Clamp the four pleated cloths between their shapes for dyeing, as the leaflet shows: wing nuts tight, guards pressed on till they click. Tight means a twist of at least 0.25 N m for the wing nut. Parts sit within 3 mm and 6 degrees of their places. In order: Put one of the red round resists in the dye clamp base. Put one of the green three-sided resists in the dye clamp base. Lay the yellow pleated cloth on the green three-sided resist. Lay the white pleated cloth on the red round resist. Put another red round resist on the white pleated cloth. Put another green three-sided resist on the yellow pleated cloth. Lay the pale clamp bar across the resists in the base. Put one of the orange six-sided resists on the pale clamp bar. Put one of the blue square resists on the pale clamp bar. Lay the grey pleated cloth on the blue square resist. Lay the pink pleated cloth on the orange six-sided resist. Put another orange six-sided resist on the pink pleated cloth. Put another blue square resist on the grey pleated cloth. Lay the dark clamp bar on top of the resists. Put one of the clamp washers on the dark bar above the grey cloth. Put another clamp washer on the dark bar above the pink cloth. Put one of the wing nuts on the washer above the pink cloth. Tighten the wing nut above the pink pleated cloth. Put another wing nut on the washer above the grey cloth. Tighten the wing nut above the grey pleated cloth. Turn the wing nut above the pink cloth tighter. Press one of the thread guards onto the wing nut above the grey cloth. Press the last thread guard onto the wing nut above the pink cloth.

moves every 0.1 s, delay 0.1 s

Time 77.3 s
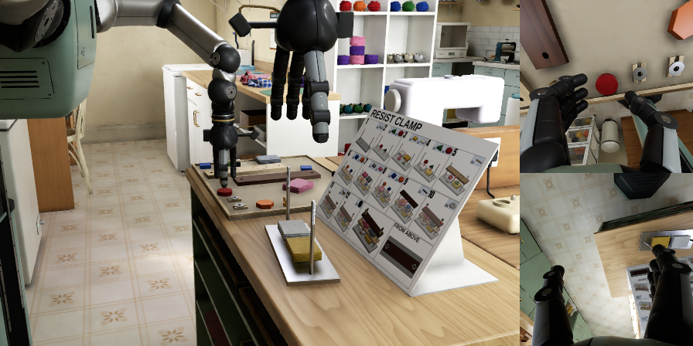C517 R519533414499600500483500599126t500425645i523574647m500574647r477574647e462453368 L480607581500600502503502400056t500537645i523464647m500464647r477464647e436496625

L499515500
L500512500500499500500
L499507500
L499503500500500500500
hold
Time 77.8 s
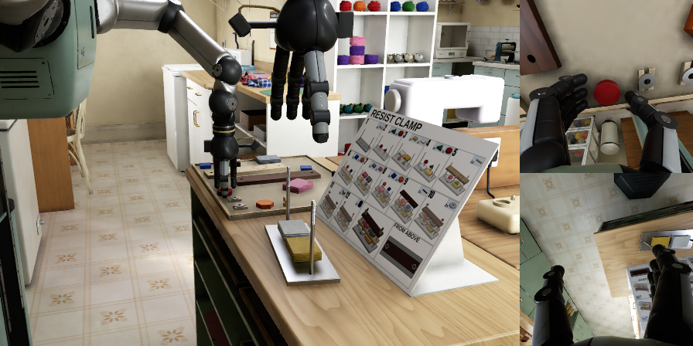C517 R519533414499600500483500599126t500425645i523574647m500574647r477574647e462453368 L480612581499600502504502400056t500537645i523464647m500464647r477464647e438499624

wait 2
Lt500496500i500504500m500504500r500504500
Lt500493500i500507500m500507500r500507500
Lt500490500i500510500m500510500r500510500
Lt500499500i500501500m500501500r500501500
Lt500495499i500502499m500503499r500503499
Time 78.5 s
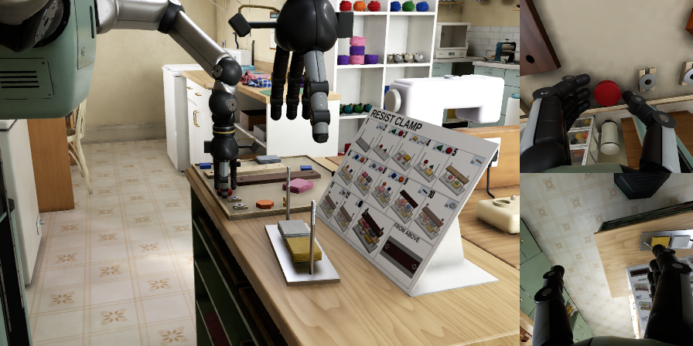C517 R519533414499600500483500599126t500425645i523574647m500574647r477574647e462453368 L480613581499600502504502400043t500531645i523471647m500471647r477471647e438499624

Lt500498500i500502500m500502500r500502500
Lt500495500i500505500m500506500r500505500
Lt500495500
Lt500499500i500499500m500501500r500501500
Lt500496499i500500499m500502499r500501500
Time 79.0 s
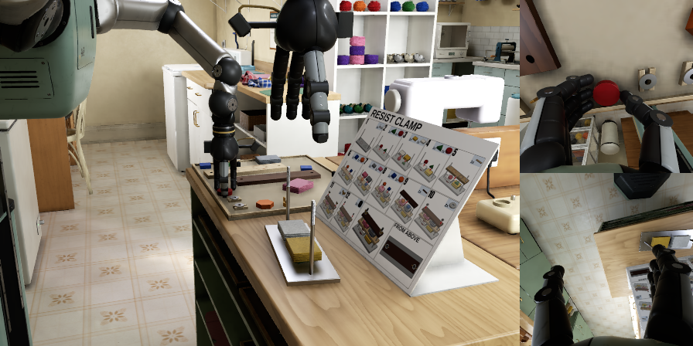C517 R519533414499600500483500599126t500425645i523574647m500574647r477574647e462453368 L480612581499600502504502400039t500529645i523474647m500472647r477474647e438499624

Lt500493498i500502499m500505498r500502499
Lt500490497i500504499m500506498r500503499
hold
Li500503500m500509498r500503499
Lm500511498
